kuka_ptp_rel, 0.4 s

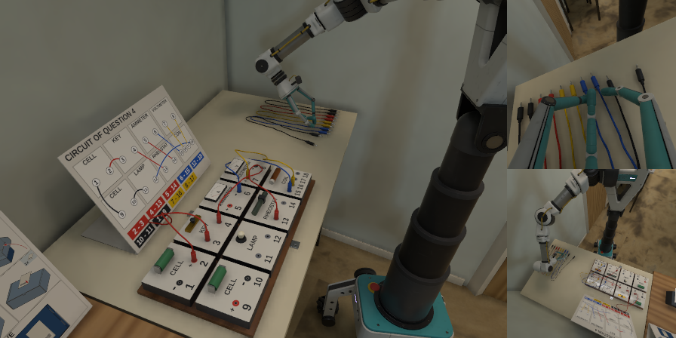R joints 64 48 -107 53 116 -93 -22, 348 -475 29, -67 25 -70, 73 43 -53, 20, tips 0 -2 198, 23 13 199, 18 -10 178. Torso joints 518. Base. Camera 444 753 711, 9 -79 -60, -99 -12 0

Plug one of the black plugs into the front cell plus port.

PTP_REL {A1 0.19, A2 3.13, A3 -3.09, A4 8.95, A5 0.06, A6 5.10, A7 3.96}
GRIP(19.7)
